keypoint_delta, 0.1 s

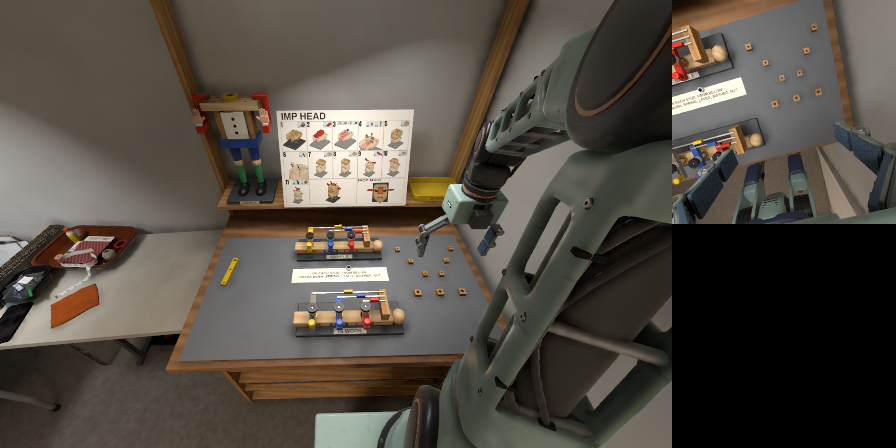R 277 477 408, 0 100 0, 100 0 2, 138. Base. Camera 1587, 0 68 73, 100 0 0

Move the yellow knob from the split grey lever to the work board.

R494495498
